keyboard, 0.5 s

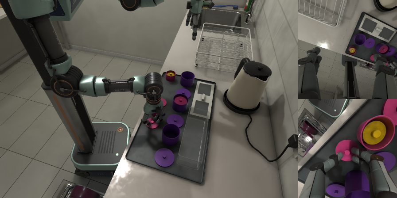R 18 697 512, 0 100 0, 85 0 53, 20, tips 0 -19 146, 12 17 147, -12 18 147. L 215 435 891, 0 100 0, 0 0 -100, 126, tips 0 75 145, 12 -74 147, -12 -74 147. Base. Camera 726, 0 73 69, 100 0 0

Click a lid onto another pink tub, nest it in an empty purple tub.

R> x15 thumb 0 9 0 index 0 -9 0 middle 0 -8 0
